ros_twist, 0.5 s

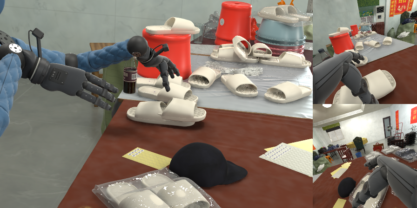R 512 -76 324, 42 69 -59, 88 -46 8, 96, tips 17 -13 122, 29 106 124, 6 107 125, -18 107 121. L 645 536 165, 48 5 -88, -6 -99 -9, 96, tips 17 21 117, 30 -115 119, 6 -116 120, -19 -116 116. Camera 824 -1283 765, -12 93 -35, 99 15 6

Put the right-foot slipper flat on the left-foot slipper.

right_twist: {linear: {x: 0.000, y: 0.000, z: 0.000}, angular: {x: 0.00, y: 0.00, z: 0.00}}
right_gripper: {position: 0.096}
right_thumb: {thumb_x: 0.000, thumb_y: 0.000, thumb_z: 0.000}
right_index: {index_x: 0.000, index_y: 0.000, index_z: 0.000}
right_middle: {middle_x: 0.000, middle_y: 0.000, middle_z: 0.000}
right_ring: {ring_x: 0.000, ring_y: 0.000, ring_z: 0.000}
left_twist: {linear: {x: -0.064, y: -0.039, z: 0.076}, angular: {x: 0.00, y: 0.00, z: 0.00}}
left_gripper: {position: 0.096}
left_thumb: {thumb_x: 0.000, thumb_y: 0.000, thumb_z: 0.000}
left_index: {index_x: 0.000, index_y: 0.000, index_z: 0.000}
left_middle: {middle_x: 0.000, middle_y: 0.000, middle_z: 0.000}
left_ring: {ring_x: 0.000, ring_y: 0.000, ring_z: 0.000}
